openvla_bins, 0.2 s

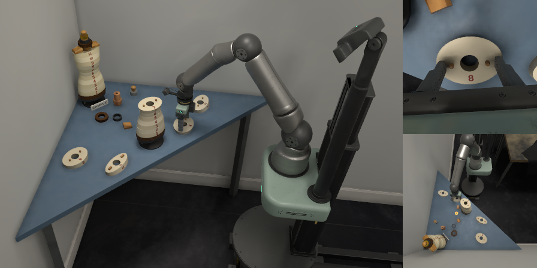R -78 -53 1978, -6 72 69, 26 -66 71, 81. Base. Camera 1364, 6 -72 -69

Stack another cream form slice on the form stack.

128 128 128 128 128 128 174 128 128 128
